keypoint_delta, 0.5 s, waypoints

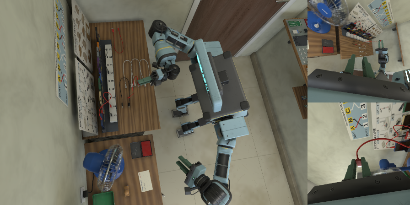R 46 1053 419, -91 -13 -40, -13 99 -2, 16. L 242 1005 13, -55 53 65, 20 -67 72, 22. Base. Camera 1436, 11 95 28, 99 -11 0

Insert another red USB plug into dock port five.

R461580549497559490499521514 L499500500502500500502500500 B500500500
